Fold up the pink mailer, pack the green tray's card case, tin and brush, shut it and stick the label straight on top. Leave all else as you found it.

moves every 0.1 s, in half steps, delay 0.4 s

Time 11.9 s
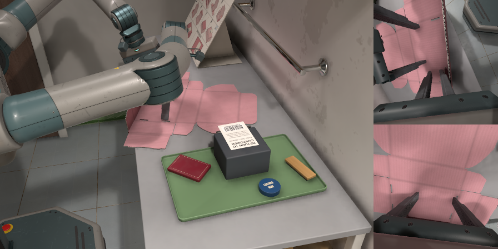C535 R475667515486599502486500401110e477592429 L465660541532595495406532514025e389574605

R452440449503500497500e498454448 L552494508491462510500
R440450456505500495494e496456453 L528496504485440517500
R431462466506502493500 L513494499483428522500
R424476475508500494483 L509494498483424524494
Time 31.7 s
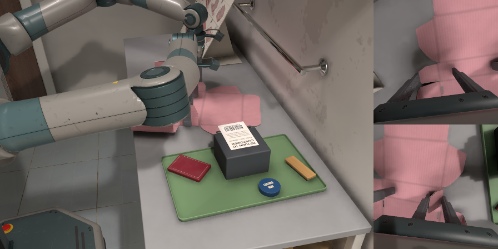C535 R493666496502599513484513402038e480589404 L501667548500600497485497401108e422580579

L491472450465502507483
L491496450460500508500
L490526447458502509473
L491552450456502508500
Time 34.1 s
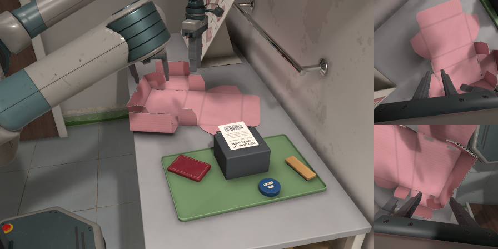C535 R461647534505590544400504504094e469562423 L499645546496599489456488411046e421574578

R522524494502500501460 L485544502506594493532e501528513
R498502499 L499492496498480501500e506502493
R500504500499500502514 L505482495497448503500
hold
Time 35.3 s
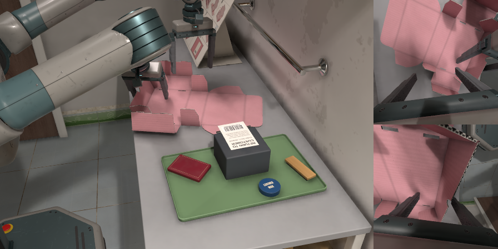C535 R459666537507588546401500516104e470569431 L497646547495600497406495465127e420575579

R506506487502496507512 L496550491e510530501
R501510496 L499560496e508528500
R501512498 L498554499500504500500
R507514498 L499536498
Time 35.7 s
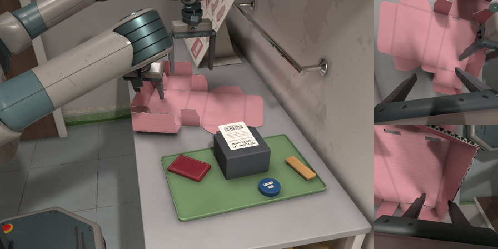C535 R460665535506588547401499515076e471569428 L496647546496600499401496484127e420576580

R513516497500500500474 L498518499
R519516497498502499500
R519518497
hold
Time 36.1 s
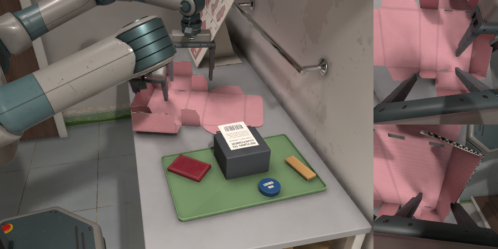C535 R461665533503588548401496514087e473571425 L496656544496600500400496497127e421580580

hold
R504516499499500502500
hold
hold
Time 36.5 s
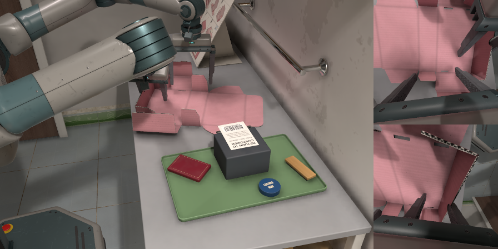C535 R463666533505588547401498514061e473572425 L496658544496600500400496498127e421582580

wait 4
L501500498
L502500499
hold
hold
hold
R505516497 L494500500
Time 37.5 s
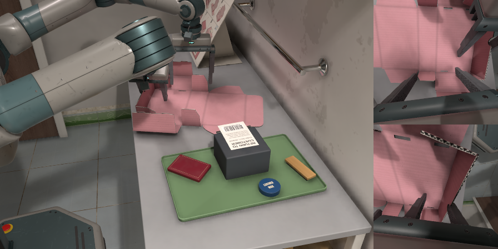C535 R464666533505588547401498514060e473572425 L495658544496600500400496498127e421582580

R507516498499500502495 L485500502500498500500
R509516498 L478496504
L472490505
L465482505
L459476505
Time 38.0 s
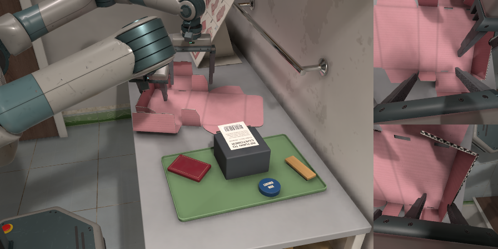C535 R464666533505588547401498514060e473572425 L496658544496600500400496498127e422582580

L450474507
L442476509
L435480511501500511500
L430488512503500513500e474484520
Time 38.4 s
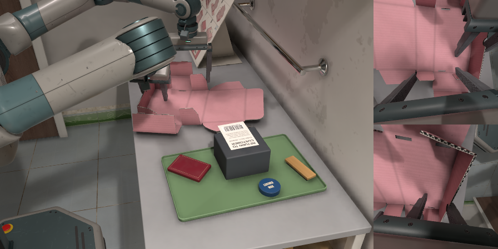C535 R465666533505588547401498514055e473572424 L493657545498600500400498497128e419580584

L428498511
L428512511
L435526511499498502500
L445536510498498493500
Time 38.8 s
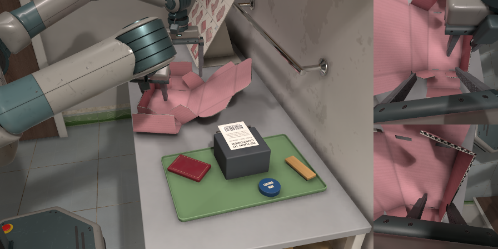C535 R465666533505588547401498514055e473572424 L486651546499600500400499498128e413577588

L467538507496500484500
R501508496 L486536504495500480495
R497474481499500502500 L503526503496500486500
R495434459498500499500e491452458 L508518500497500495489
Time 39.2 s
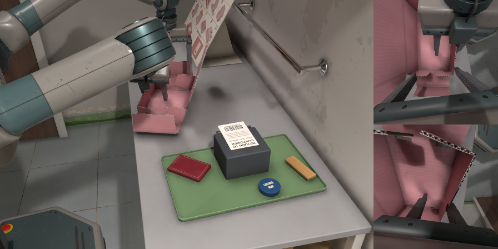C535 R465666533506588547401499514055e473572424 L476650547497600501400497498127e406575594

R490398439495492495500e485428436
R488384424491478489509e484430425 L499514498500500506494
R487408407481450480500e500474419
R489434393470424473506e507498425
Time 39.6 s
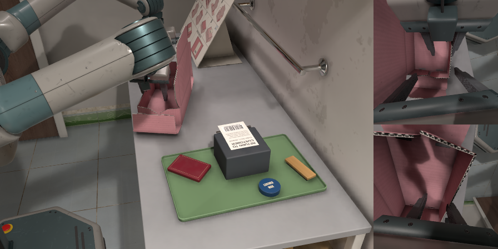C535 R465665532505588547401499514055e473572424 L472654548511599498401511498121e398578601

R491456383463404469500e506502435
R496466382464394467506
R506470390466388467500
R519476395471386471508
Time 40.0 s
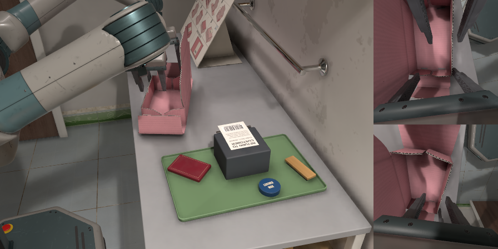C535 R463649521506590544400505504064e471561412 L473654548513599498401513498106e398579601

R530480400474384474500e507518446
R536492408477386479510e508524448
R535526429482404483500
R527568449487430488509
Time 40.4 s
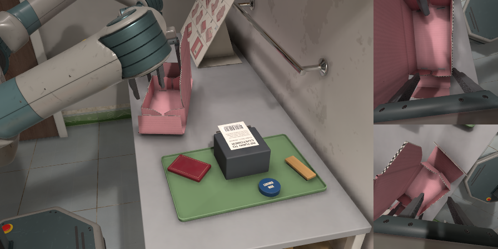C535 R463642503503596528417518448077e472561401 L473654548513599498401513498106e398579601

R516606473494460492500
R508618492
R502590501501494498500e516548509
R499550502e509526507
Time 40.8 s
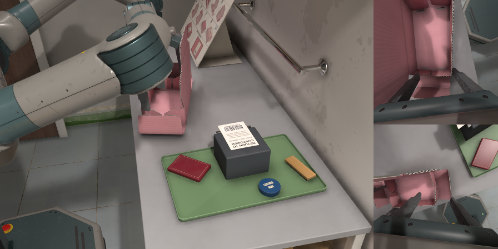C535 R468641488502598517467517407095e473565392 L473654548513599498401513498106e398579601

hold
hold
hold
hold
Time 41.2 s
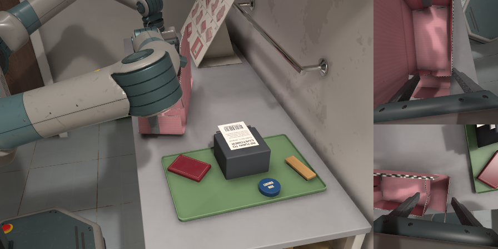C535 R470658485502599515485515402104e477576392 L473654548513599498401513498106e397579601

R514518502502494501500
R527534506504488499500
R528534512506488500500
R520514518507492498500
R507488521509496498500
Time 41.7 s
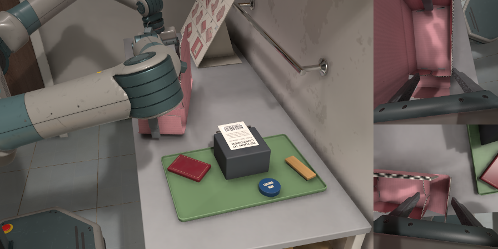C535 R470660485503599516485516402104e477576392 L473654548513599498401513498106e398579601

R504470522511500497500
R503452528513500497500
R504436537517500499500
R505430549528500497500e495488482
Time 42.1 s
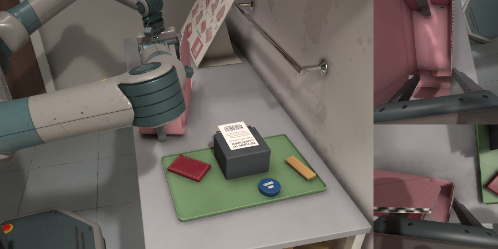C535 R474665486502598518490518402104e478581391 L473654548513599498401513498106e397579601

R505432557540500497500 L496514501500498508507
R504442553549500495500
R504452545554500494496
R503466528547500495500
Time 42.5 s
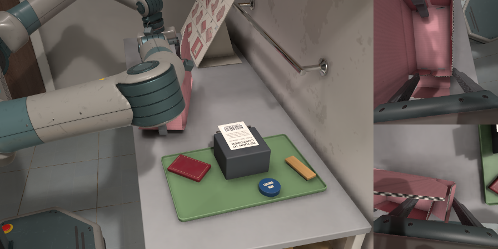C535 R475658490503597524491524403105e478579390 L473654548513599498401513498108e397579601

R501480511538500496460
R499498489525500499460
R497516474515500500460
R497518474506500500480
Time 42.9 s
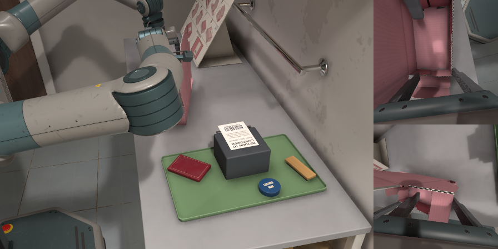C535 R476649499505588546492547412104e477581383 L473654548513599498401513498106e398579601

R497514482
L494514500500500506500
hold
hold
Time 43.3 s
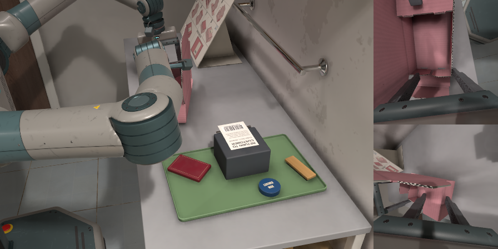C535 R476647499506579561492561421063e476587373 L473654548513599498401513497106e398579601

hold
hold
hold
hold
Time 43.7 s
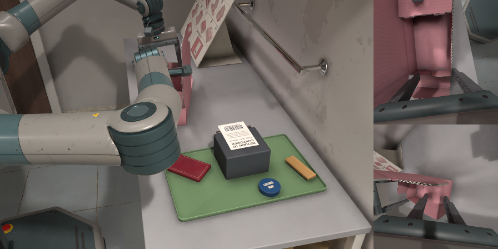C535 R475649497506579562493562422052e476589371 L473654548513599498401513497105e398579601

hold
R500500500
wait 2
R502508507481500501500
R503516511460500503500e512448591
R503530513438500506500e513430645
R499538510428500507500e508436671
R498542501429500507500e502454663
R497542495440500506496e496472640 L496512501
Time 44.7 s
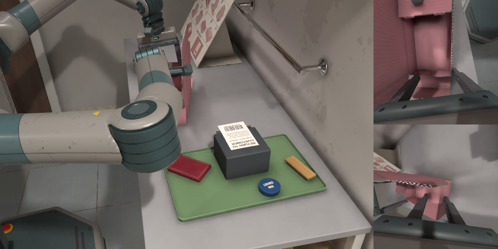C535 R476650497506581558492558419052e476588372 L473654548513599498401513497106e398579601

R497540487453500504500
R497534481466500503487
R496526476477500502500
R497522474483500501490 L494506498
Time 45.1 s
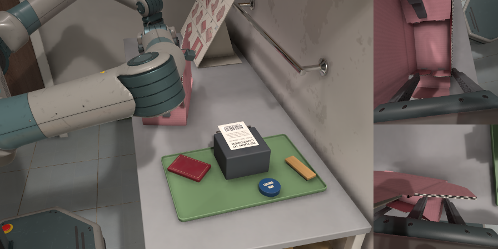C535 R476656498502597523491523403052e478578396 L473654548513599498401513497106e398579601

R498514479489500501482 L494472498e507482490
R498508485494500500482 L492436492496496507500e498468491
L487420457473478501500e479478507
L474432414449458496488e459504528
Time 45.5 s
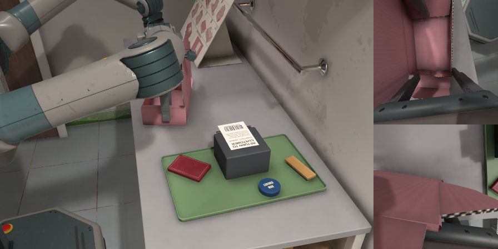C535 R476661496500600505491505401036e477576409 L473654548513599498401513497105e398579601

L465458380427440492500e441534546
L460474362417432491474e433552554
L459482356411428492500e426562556
L459484358411428492474e430562549
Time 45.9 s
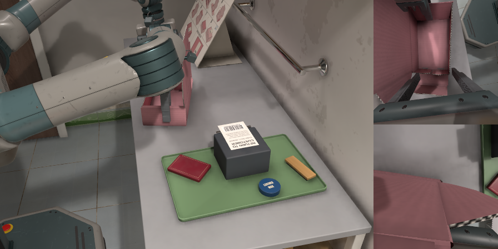C535 R476662494500600500491500400016e477576411 L472646545512599491401511490105e397575601

L465486374421438492500e444552538
R501502498500500500492 L470488394435450494500
L473490409445460495500
R501502498500500500495 L482500416454466495474e504552507
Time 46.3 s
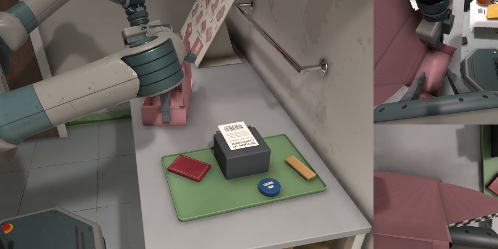C535 R476662494500600500491500400015e477576410 L466642523527586457413503450054e386581608

L500522417464474496500e537572496
L516540421476484497484e561582484
L518548445486492498500e553568482
L511546470
